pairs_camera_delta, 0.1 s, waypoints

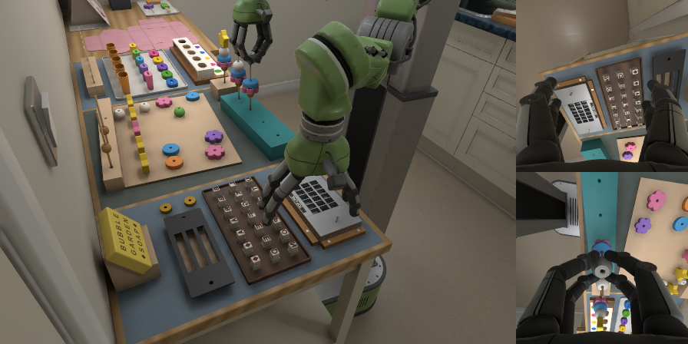R -18 -307 958, -3 78 62, -87 28 -40, 5, tips 19 -10 146, 18 11 146, -18 11 145, -18 -11 146. L 86 58 607, -2 77 64, -99 8 -13, 126, tips 18 74 147, 18 -74 147, -18 -74 147, -18 74 147. Base. Camera 576, 2 -77 -64

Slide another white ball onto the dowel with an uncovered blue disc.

R: position x=-1 y=+22 z=+18 rotation rx=-0.1 ry=-0.1 rz=+0.1 grip=-5 thumb thumb_x=-1 thumb_y=+9 thumb_z=-4 index index_x=+0 index_y=-13 index_z=-6 middle middle_x=+0 middle_y=-12 middle_z=-5 ring ring_x=+0 ring_y=+13 ring_z=-6 | L: position x=+0 y=+0 z=+0 | base forward=+0 left=+0 turn_left=+0.0
